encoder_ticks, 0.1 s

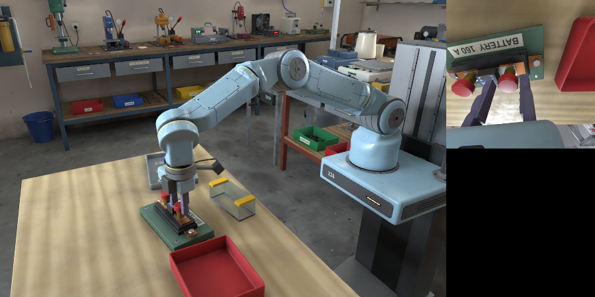R joints 2 60 17 54 -38 81 -23, 739 60 931, 0 1 -100, -21 98 1, 40. Torso joints 527. Base. Camera 945 729 1399, -38 -82 -42, -90 43 -2
2070,2732,2242,2657,1611,2966,1791,40,527,0,0,2048

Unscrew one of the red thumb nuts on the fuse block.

2041,2750,2175,2606,1665,2994,2068,40,527,0,0,2048
